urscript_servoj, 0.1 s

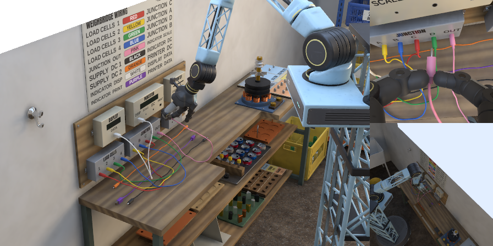R joints 53 57 25 124 19 -31 68, 619 -315 1014, 49 -22 -84, -63 -76 -16, 5, tips 0 -15 158, 30 106 171, 0 13 161, -30 93 177. Torso joints 800. Base. Camera 536 1766 2041, 1 -89 -45, -100 -1 1
servoj([0.9326, 0.9970, 0.4328, 2.1609, 0.3268, -0.5493, 1.1880])
rq_move(247)
set_thumb([0.000, -0.015, 0.158])
set_index([0.030, 0.106, 0.171])
set_middle([0.000, 0.013, 0.161])
set_ring([-0.030, 0.093, 0.177])
set_torso([0.800])
set_base([0.000, 0.000, 0.0000])

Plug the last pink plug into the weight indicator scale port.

servoj([0.9099, 0.9987, 0.4563, 2.1292, 0.3024, -0.5130, 1.1707])
rq_move(255)
set_thumb([0.000, -0.004, 0.151])
set_index([0.030, 0.103, 0.173])
set_middle([0.000, -0.005, 0.150])
set_ring([-0.030, 0.092, 0.177])
set_base([0.000, 0.000, -0.0003])
